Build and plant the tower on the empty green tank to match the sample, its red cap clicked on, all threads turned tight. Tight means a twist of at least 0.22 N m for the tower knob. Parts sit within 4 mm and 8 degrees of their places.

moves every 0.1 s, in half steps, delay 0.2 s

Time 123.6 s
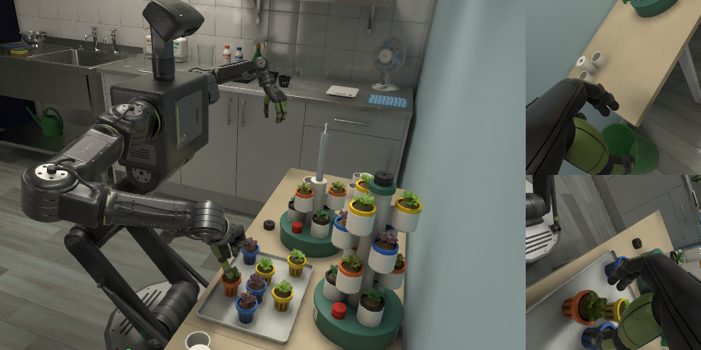C526 R489655446531595501497500600063t515507625i524586626m507586625r490540566l479539559e408589409 L516627655500600500433500574061t515491625i524415625m506415625r490460566l479461559e432597667

hold
hold
R504500499
hold
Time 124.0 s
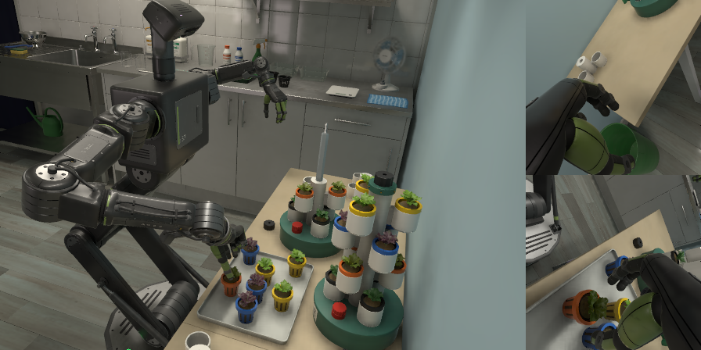C526 R489655446531595501497500600063t515507625i524586626m507586625r490540566l479539559e408589409 L516627655500600500433500574061t515491625i524415625m506415625r490460566l479461559e432597667

hold
hold
R501518502
R502534506499500498500
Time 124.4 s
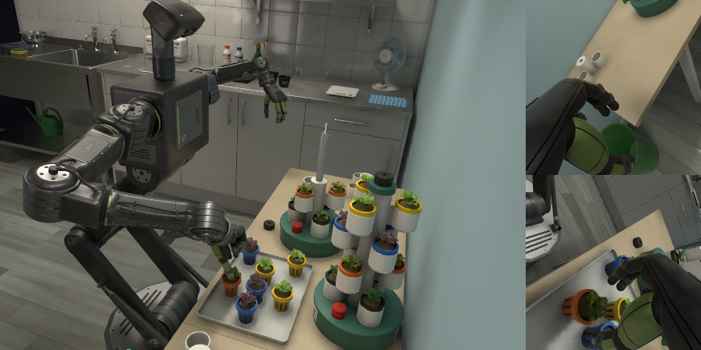C526 R490655446531595501497500600063t515507625i524586626m507586625r490540566l479539559e409589409 L516627655500600500433500574061t515491625i524415625m506415625r490460566l479461559e432597667

R501538504
R501532502
R502530499
R500526500
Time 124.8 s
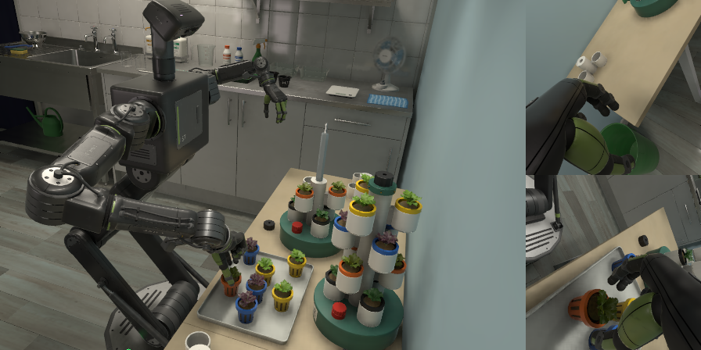C526 R490662447531595500497500600063t515507625i524586626m507586625r490540566l479539559e410591409 L516627655500600500433500574061t515491625i524415625m506415625r490460566l479461559e432597667

R500516500
hold
hold
hold
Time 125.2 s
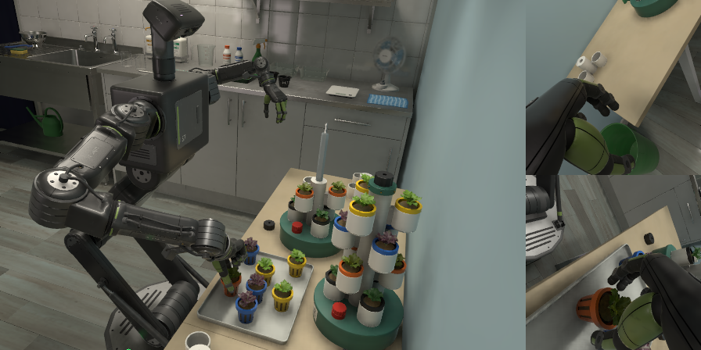C526 R490666447531595500497501600063t515507625i524586626m507586625r490540566l479539559e411592409 L516627655500600500433500574061t515491625i524415625m506415625r490460566l479461559e432597667

Rt500504500i499495500m500495500
hold
Ri500495500m500495500
Rt499504500i500495500m500495500
Rt499504500i500495500m500495500
Rt500504500i500495500m500495500
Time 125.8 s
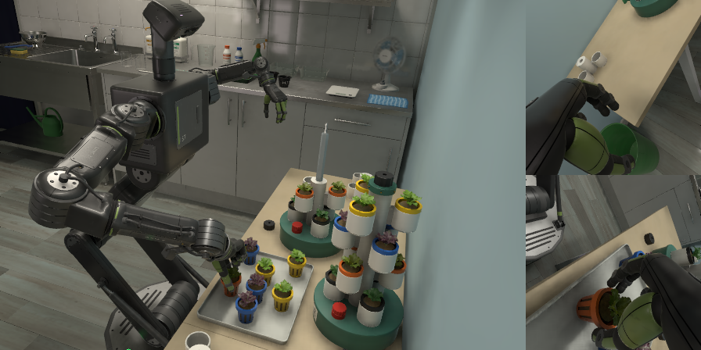C526 R490666447531595500497501600055t516511625i523581626m507581625r490540566l479539559e411592409 L516627655500600500433500574061t515491625i524415625m506415625r490460566l479461559e432597667

Rt500499500i500498500m500495500
Ri500500499m500498500
Rt500505499i500498499r500500499
Rt501511499i500496500m500498499r500500497l500500498
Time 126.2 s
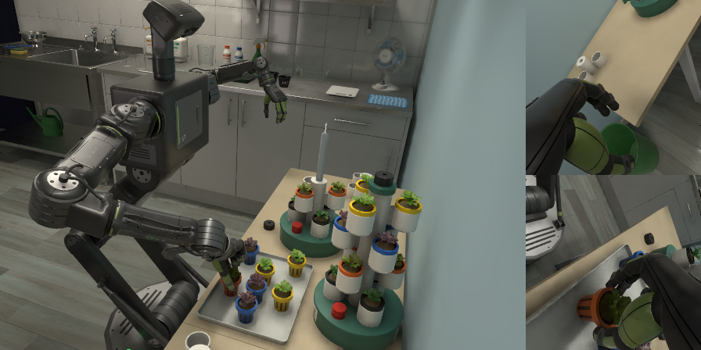C526 R490666447531595500497501600049t515512625i524577626m507576625r490540566l479539559e411592409 L516627655500600500433500574061t515491625i524415625m506415625r490460566l479461559e432597667

Rt501514499i499494500m499496499l501500497
Rt501512499r500500497
Rt501512499i499492499m500493499r500500497l501501498
Rl501500498
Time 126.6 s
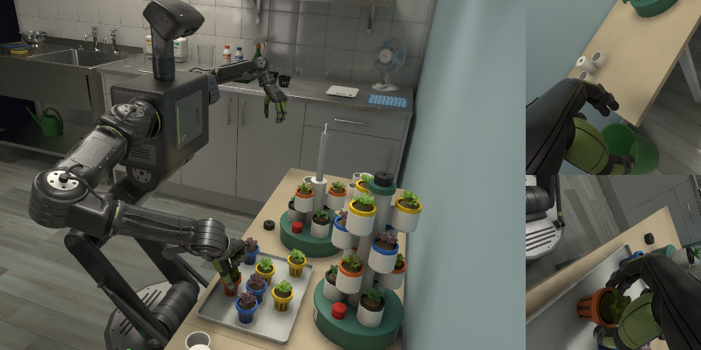C526 R490666447531595500497501600047t515514624i524576625m507576625r490540564l479539558e411592409 L516627655500600500433500574061t515491625i524415625m506415625r490460566l479461559e432597667

Rr500500497l500500498
Rt500512498m500494498l500500498
Rt500513498r499500497l500500498
hold
R502486496r500501498l500501498
R500462493
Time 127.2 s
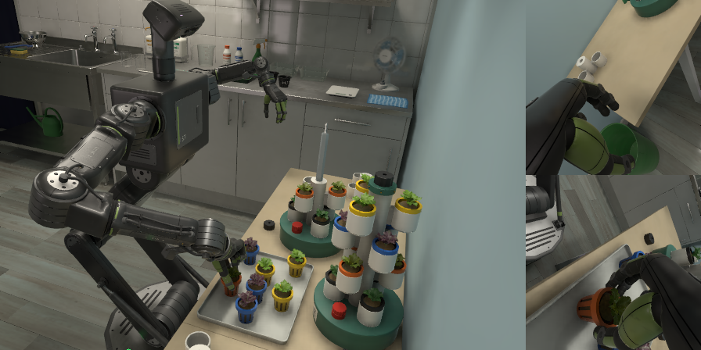C526 R490666447531595500497501600046t515514624i524575626m506574625r490540559l479540554e411592409 L516627655500600500433500574061t515491625i524415625m506415625r490460566l479461559e432597667

R501434494
R503410501r499501499l500501499
R511406519501504502500
R523416545501508502500e514486495
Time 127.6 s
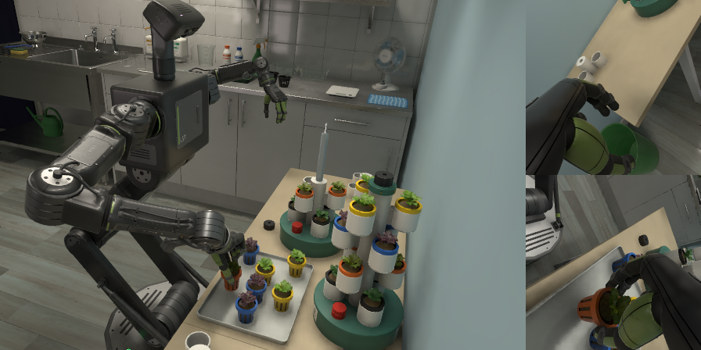C526 R490658446531595500497500600046t515514624i524575626m507575625r490541557l479541552e409590409 L516627655500600500433500574061t515491625i524415625m506415625r490460566l479461559e432597667

R532428565500512500500r500502499e533488495
R539440578502514499500e545492496
R540448584502514499500e557492495
R541450586502516499500e570492500
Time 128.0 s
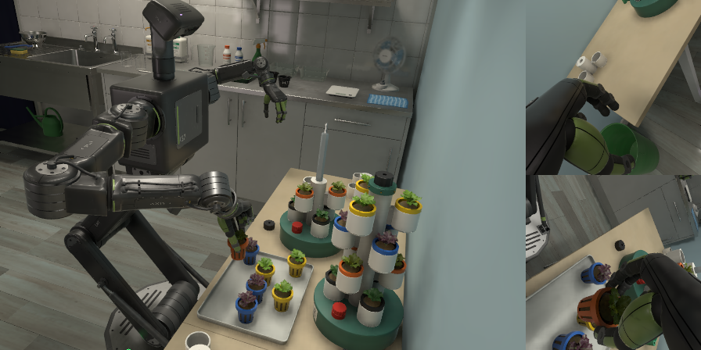C526 R494640455531595499502501600046t515514624i524575626m507575625r490542556l478542551e412587408 L516627655500600500433500574061t515491625i524415625m506415625r490460566l479461559e432597667

R540452587503518501500e577490503
R541456588503520501500e586486509
R542460590502522499500e593478516
R543466592503524501500
